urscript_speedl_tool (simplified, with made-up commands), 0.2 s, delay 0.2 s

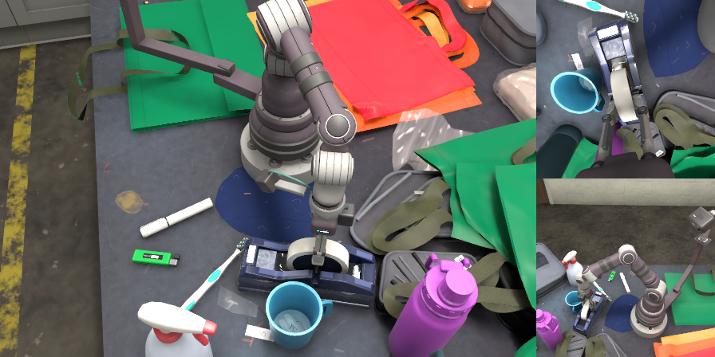R 77 657 368, 0 100 0, 15 0 99, 23. Camera 777, 0 80 60, 100 0 0

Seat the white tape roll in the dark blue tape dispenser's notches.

speedl(in_tool([0.000, 0.001, 0.014, 0.00, 0.00, 0.00]), a=5)
rq_move(254)
